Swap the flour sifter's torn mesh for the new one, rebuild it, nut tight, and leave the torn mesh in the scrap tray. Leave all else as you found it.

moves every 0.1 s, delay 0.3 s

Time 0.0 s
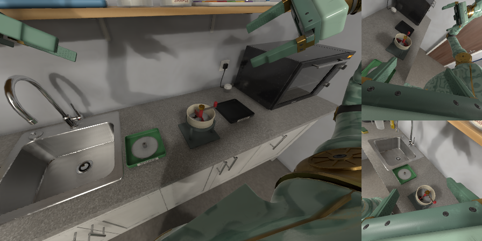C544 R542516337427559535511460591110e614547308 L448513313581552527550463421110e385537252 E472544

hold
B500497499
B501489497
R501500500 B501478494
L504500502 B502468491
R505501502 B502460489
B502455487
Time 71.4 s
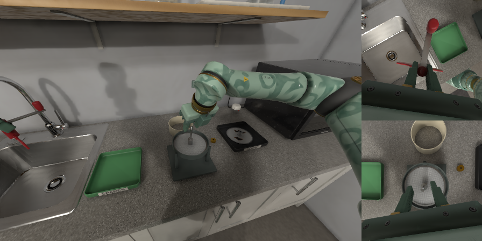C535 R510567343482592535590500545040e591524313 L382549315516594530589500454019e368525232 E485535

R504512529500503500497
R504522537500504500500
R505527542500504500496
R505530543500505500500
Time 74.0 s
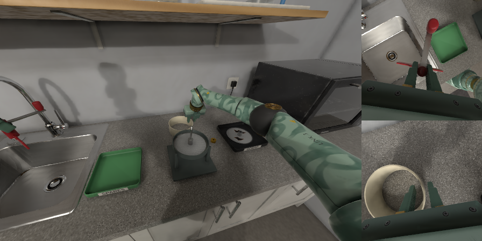C535 R516606401490593536596500527028e562547321 L382549315516594530589500454019e368525232 E485535

hold
hold
R500499500501500500472
hold
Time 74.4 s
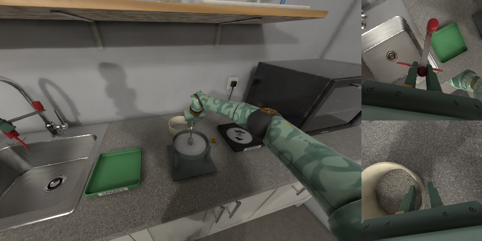C535 R516612401490593536596500526028e561550321 L382549315516594530589500454019e368525232 E485535

hold
hold
hold
hold
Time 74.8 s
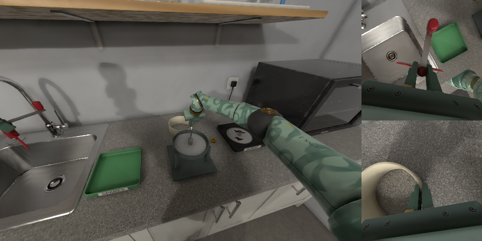C535 R516612401490593537596500526005e561550321 L382549315516594530589500454019e368525232 E485535

R501489496
R502477492
R503461488500499501500
R503452484499498501500
R503447481499498500500
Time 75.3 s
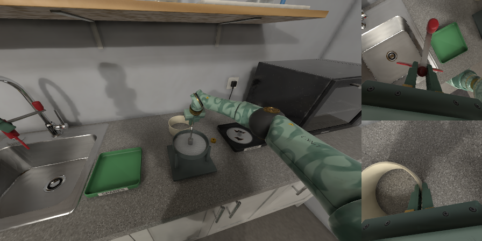C535 R516609400491592537596499527004e563549321 L382549315516594530589500454019e368525232 E485535

R504448479
R505449476500499500500
R505452473500498500500
R506457470
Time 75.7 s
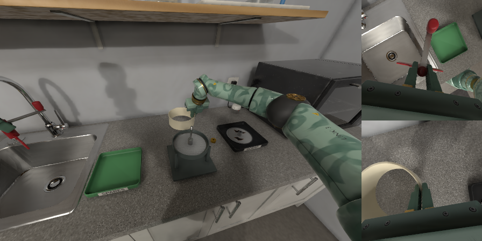C535 R518587392490593536596500529004e574536320 L382549315516594530589500454019e368525232 E485535

R506462467499498500500
R507465463
R508468458499498500500
R509474453
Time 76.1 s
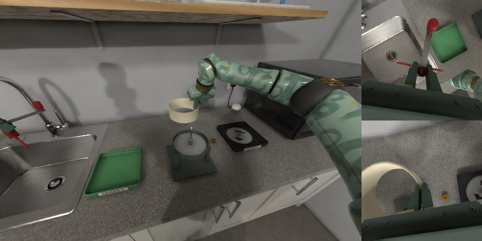C535 R520570382489592537595499531004e581528318 L382549315516594530589500454019e368525232 E485535

R509481451500499500500
R508489455500498500500
R507498461
R505512473
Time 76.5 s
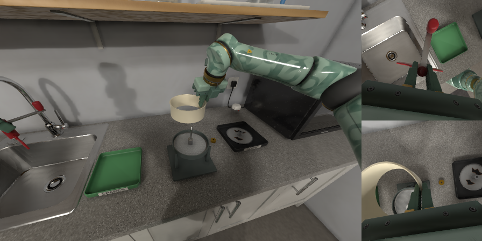C535 R523558364488592537594499533004e592521312 L382549315516594530589500454019e368525232 E485535

R503524485
R501533494
R500535498
R500531499
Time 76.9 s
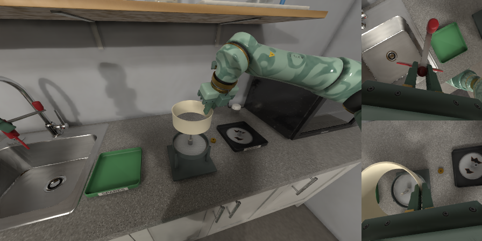C535 R526562350488592536594499534004e600523308 L382549315516594530589500454019e368525232 E485535

R500524499
R500513500
hold
hold
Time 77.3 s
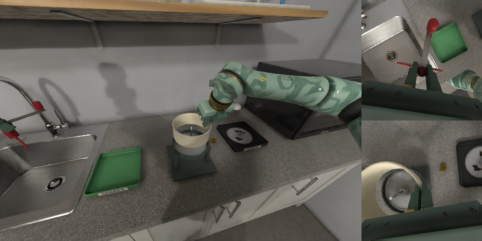C535 R526574349488592536594499534004e601528308 L382549315516594530589500454019e368525232 E485535

hold
R501507498
R501514498
R500516499
R500513499
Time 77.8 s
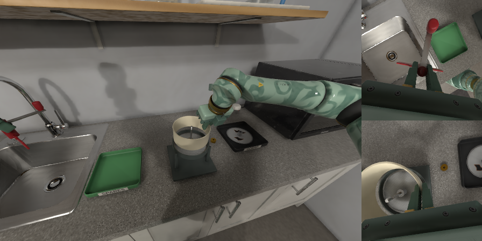C535 R526576349487592536594499534004e602530308 L382549315516594530589500454019e368525232 E485535

R500511499
R500509500
R500506499
hold
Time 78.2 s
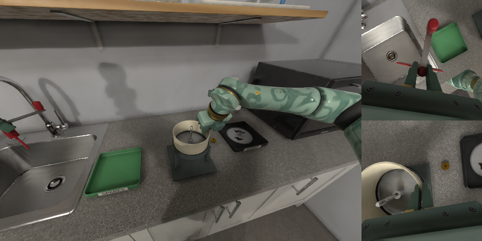C535 R526583349488593536594499534004e602533309 L382549315516594530589500454019e368525232 E485535

hold
R500499500500500500500
hold
hold
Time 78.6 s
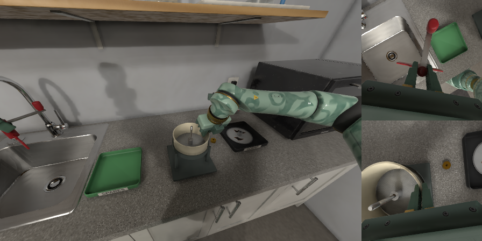C535 R526585349487593536594500534004e602534309 L382549315516594530589500454019e368525232 E485535

R500499499500500500518
hold
hold
R501500500
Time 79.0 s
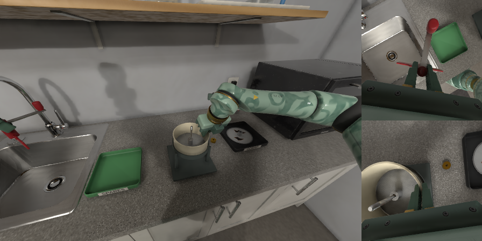C535 R526585349487593535594500534009e602534309 L382549315516594530589500454019e368525232 E485535

R501498500 L502500500
R500489499 L512499502500502500500
R500477499 L525499504500505500500
R502467500e499482498 L540499507500508500500
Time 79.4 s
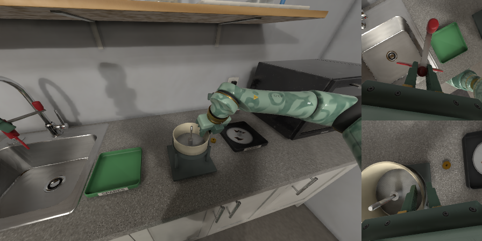C535 R526585349487593535594500534022e602534309 L383549315516594530589500454019e368525232 E485535

R503463502500499500504e499478497 L552499510500510500500
R506471506499497499500e500484497 L557498511500510500500
R509483510498494498506 L557499511500511500500
R512495513497491497500 L556499511500511500500
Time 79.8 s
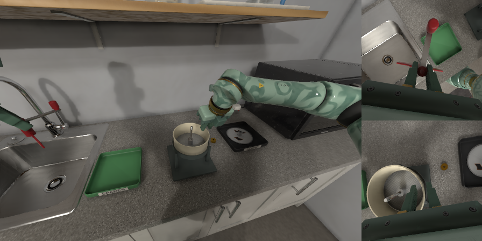C535 R526575349487593536594500535022e602530308 L395549317518594528585500447019e369525236 E485535

R514503515496489496510 L557498511500511499500
R516510517496487496500 L557498511500511499500
R516516518495485495500 L556499511500511500500
R515523517495484495500 L556499511500511500500
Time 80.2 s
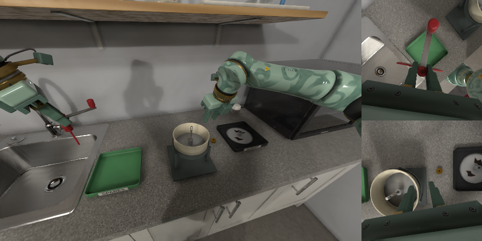C535 R531570355487595530589498546043e603526307 L422549323522594524574500432019e376522251 E485535

R513529514494484495500 L557498511500511500500
R512534511494483494500 L557498511500511499500
R510536509495483494500 L556498511501511500500
R509537508495483494500 L555499511501511500500
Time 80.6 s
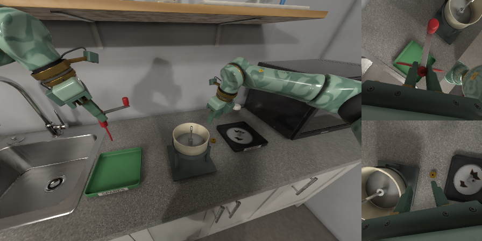C535 R537579362489598519576496565043e602529308 L447548328525595520562500421019e388520266 E485535

R509536508494483494500 L556499511501511500500
R509536507494483495500 L556499511500511499500
R509535507495484495500 L556498512500511499500
R507527506496487496500 L556498512501511500500
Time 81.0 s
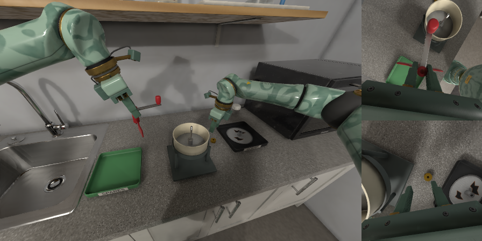C535 R541593365493599509559497581043e598532311 L468548333528595516550500413019e400518275 E485535

R504518504498491497500 L556498511501510500500
R502509502 L553499510501510500500
R501503500500499499500 L548502510501510500500
L535512508501507500500
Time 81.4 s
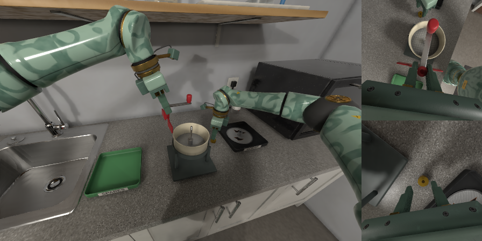C535 R544606368499600500540500591043e592537314 L492548338530595510535499406019e421516284 E485535

L522522505501504499500
L509526502
L501523500
L499514500
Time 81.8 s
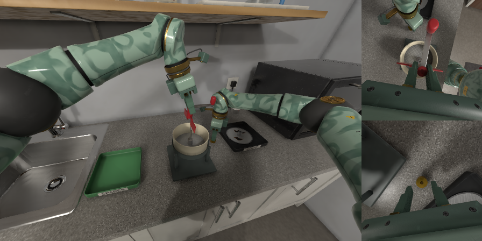C535 R545608369500600500538500592043e591538315 L511553342531595507523500403019e444518288 E485535

hold
hold
hold
hold
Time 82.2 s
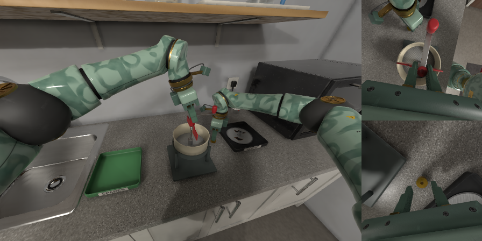C535 R545608369500600500538500592043e591538315 L511560342532595507522500403019e443522289 E485535

L499501499
L499503500
L499505500
L500505499
L501504499
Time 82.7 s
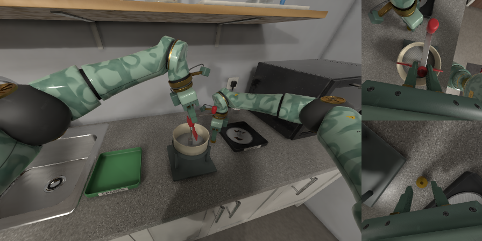C535 R545608369500600500538500592043e591538315 L511560342531595507522500403019e443522289 E485535

L501504499
L501505499
L501505499
L501504500499500500500
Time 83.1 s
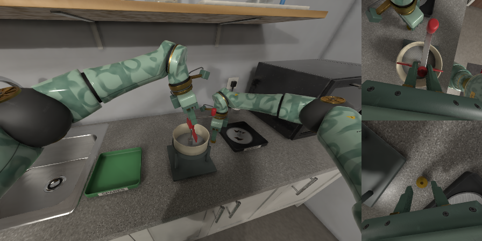C535 R545608369500600500538500592043e591538315 L511563342531595507522500403019e442523289 E485535

L501504500
L501505499500500500500
L501505499
L501503499
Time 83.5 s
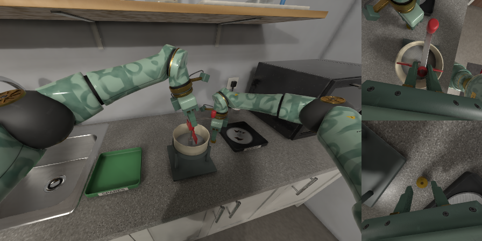C535 R545608369500600500538500592043e591538315 L511565342531595506522499403019e443524289 E485535

hold
hold
R500510500 L500505499500500498500
R500520500 L499512499501500497500
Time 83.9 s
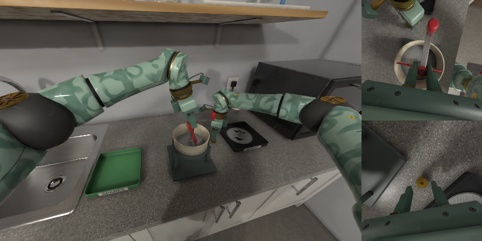C535 R545608369500600500538500592043e591538315 L511567342531595506522499403019e442525289 E485535

R500522500 L499520499
R500516500500500500460 L499524499
R500508499500500500460 L500520499
R500503499500500500471 L500513499e500512502
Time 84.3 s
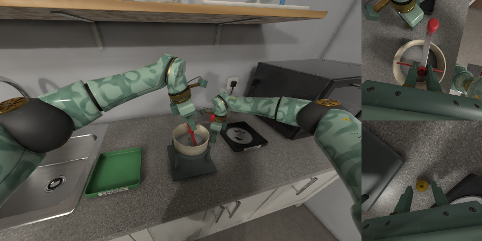C535 R545614369500600500538500592043e590542315 L511572342533594507522500403019e439529290 E485535

L500507499
hold
L500500499
hold
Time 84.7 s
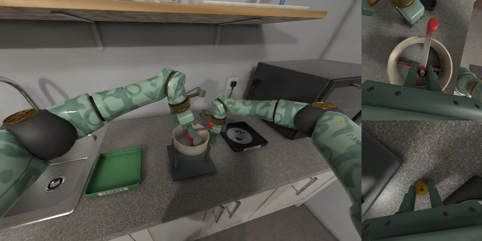C535 R545616369500600500538500592029e590543316 L511578342533594508522500403019e438533291 E485535

hold
hold
L500500499499500500521
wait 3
L500494500
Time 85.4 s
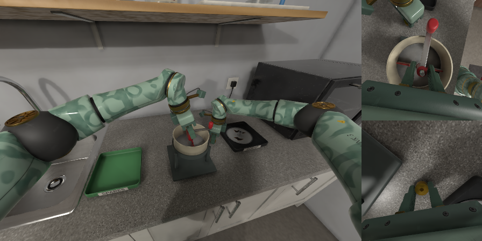C535 R545616369500600500538500592029e590542316 L511578342533594507522499403040e438534291 E485535

L500484500
R499497498500499500500 L500472500
R498488497500498500500 L500463500
R496472496500497500500 L497462499
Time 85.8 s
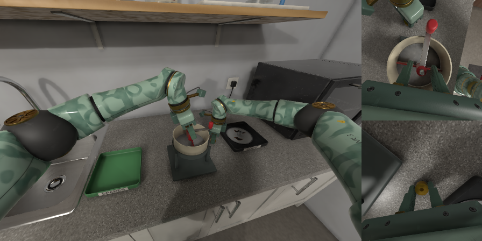C535 R545616369500600500538500592029e590542316 L511575342533594507522499403040e439532291 E485535

R494458493500495500500 L493468498500499500500
R492450492500494500500 L485479497500494501500
R491449493500494500500 L477492495500488501500
R491449493499493500500 L469501493500484500500
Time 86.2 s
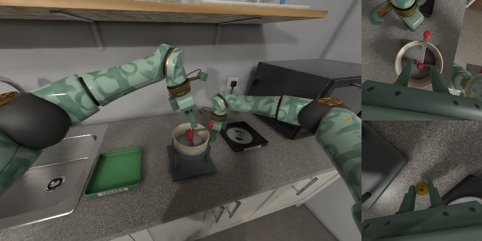C535 R543608368500600500535500594029e590540315 L510562342533594507523499403040e440525289 E485535

R490449491499493500500 L464508492500483500500
R489449490500494500500 L461510492500482500503
R488449489500494500500 L461511492499482501500
R485454487500494500500 L461511491499482501500
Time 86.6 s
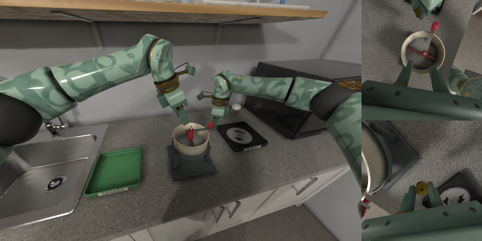C535 R539584364500600500525500597029e591526313 L498560339530594514543500410040e426523287 E485535

R481462484500494499500 L461511491499482501500
R475473479500494499500 L460511491500482501500e466510486
R467482474500494500500 L460511492500482501500
R463488470499494500500 L461511492499482500500
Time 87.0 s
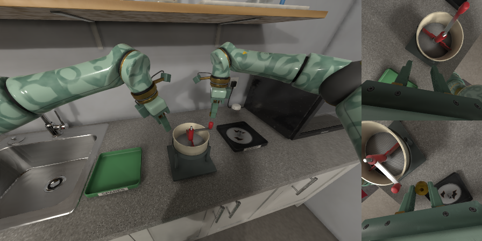C535 R533565359500600500516500599029e588516312 L481565336525594521566500425043e409526282 E485535

R462489469499493500500 L462510492499482500500
R467491473500494500500 L467509492499485501500
R475493480500496501500 L476506494500489501500
R486496488 L486503497500493501500
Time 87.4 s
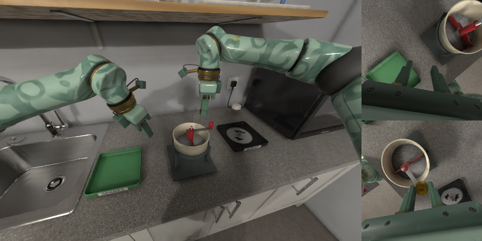C535 R518558347500600500507500600029e581511313 L464569332519594527583499445043e396529275 E485535

R495499495 L495501499
R499500498500500500500
hold
hold
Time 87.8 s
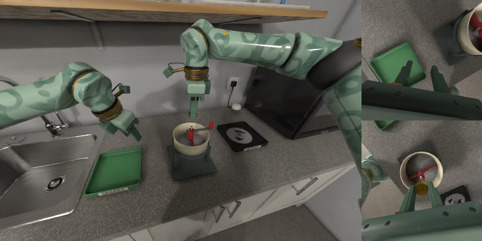C535 R511557342500600500503500600029e577510313 L457571331515595529589500455043e392530272 E485535

R500510500 L500500499
R500521500
R500525500
R500521500
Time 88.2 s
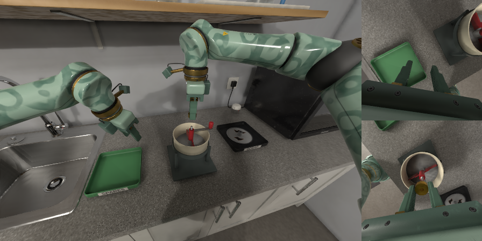C535 R510557342500600500503500600029e577510314 L457571331514595529589500455043e392530272 E485535

R500517500
R500513499
R500508499
hold
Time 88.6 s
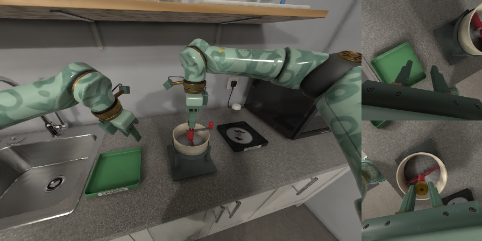C535 R510567342500600500503500600029e578515315 L457571331514595529589500455043e392530272 E485535

hold
R500500500500521500500
R500500500500543500500
R500500500500552500500
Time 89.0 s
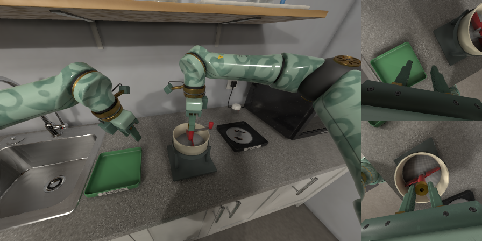C535 R510570342500600500503500600028e578517316 L457571331514595529589500455043e392530272 E485535

R500500499500552500500
R500500499499552500500
R500500499499553500500
R500500499500553500500
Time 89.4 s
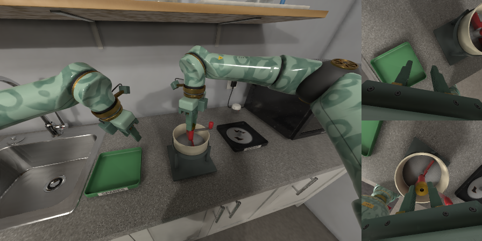C535 R510570342500600500566500575027e578519316 L457571331514595529589500454043e392530272 E485535

R500500499500553501500
R500500499499552501500
R500500499499552501500
R499500499499553501500
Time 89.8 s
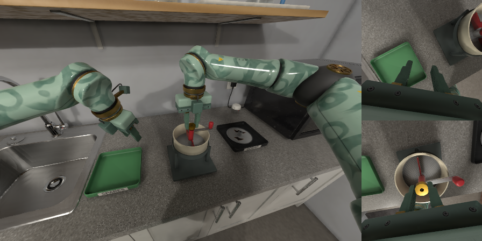C535 R510570342500600500598500517027e578521317 L457571331514595529589500454043e392530272 E485535

R499500499499553501500
R499500499500552501500
R499500499500552501500
R499500499500553501500
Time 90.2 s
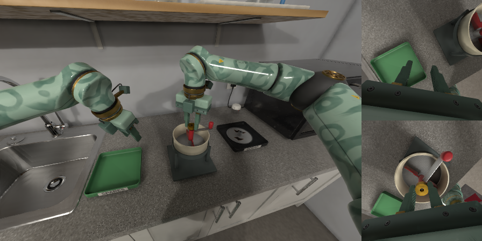C535 R510570342500600500577500436027e578525318 L457571331514595529589500454043e392530272 E485535

R499500499500553501500
R499500500500552501500
R498500500500552501500
R498500500500552501500
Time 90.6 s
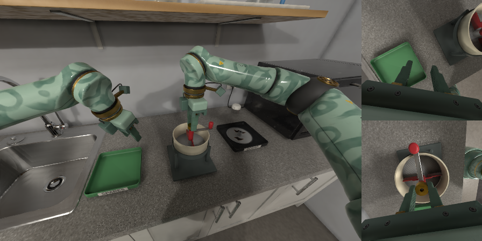C535 R511570342500600500510500400027e578529319 L457571331514595529589500454043e392530272 E485535

R499500500500549501500
R499500500500531501500
R499500501500512501500
hold
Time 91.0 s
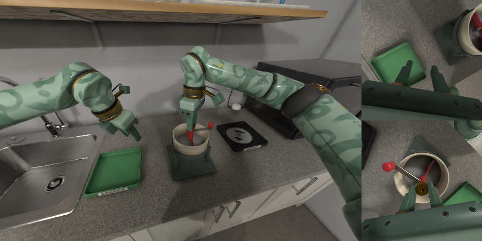C535 R511570341500600500439500420027e577532319 L457571331514595529589500454043e392530272 E485535

hold
R499500501500499501512
hold
hold
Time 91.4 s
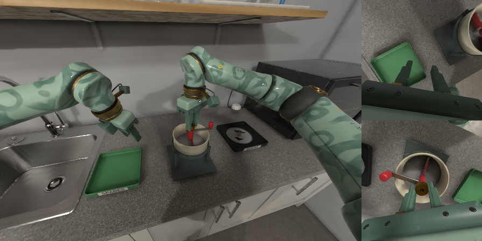C535 R511570342500600500431500428027e577533320 L457571331514595529589500454043e392530272 E485535

R500499499500500500500
hold
hold
hold
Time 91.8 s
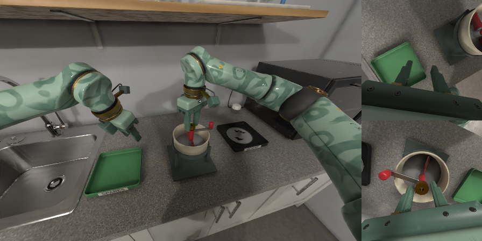C535 R510570342500600500431500427039e577533319 L457571331514595529589500454043e392530272 E485535

R500500499500477500500
R500499499500454500500
R500499500501445500500
R500499500501445500500
R501499499500444500500
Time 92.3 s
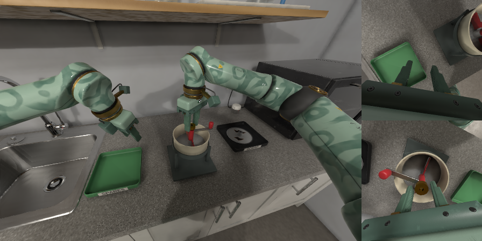C535 R510570342500600500441500419039e577533319 L457571331514595529589500454043e392530272 E485535

R501500499500444500500
R500500499500444500500
R499499499501444500500
R500499500501444500500
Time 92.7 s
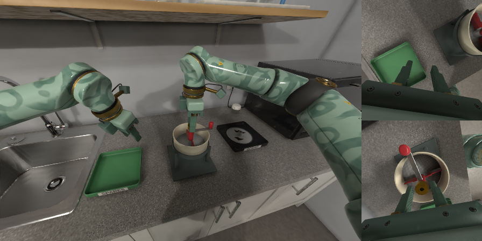C535 R510570342500600500528500404039e578527318 L457571331514595529589500454043e392530272 E485535

R500499500500444500500
R500499499500445500500
R500500499500445500500
R501500499500444500500
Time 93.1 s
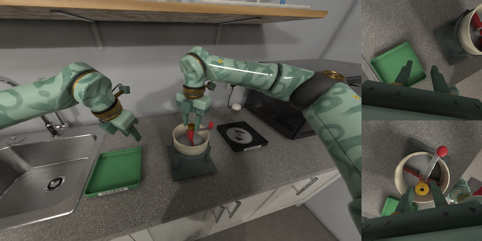C535 R510570342500600500585500447039e578524318 L457571331514595529589500454043e392530272 E485535

R500499500500444501500
R500499500501444501500
R500499499501444500500
R500500499500444500500
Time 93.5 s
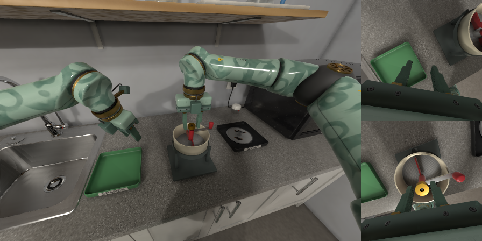C535 R510570342500600500597500526039e578520317 L457571331514595529589500454043e392530272 E485535

R500499499500445500500
R500500500500445500500
R500499499500444500500
R500499500501444500500
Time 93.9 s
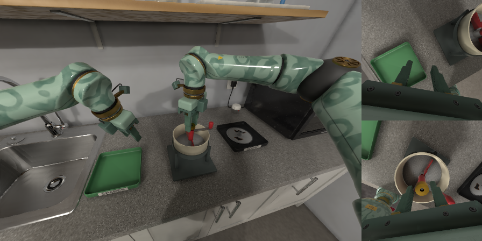C535 R510570342500600500538500593039e578517316 L457571331514595529589500454043e392530272 E485535

R500500499500444500500
R501500499500444500500
R500499500500444500500
R500499500500444500500
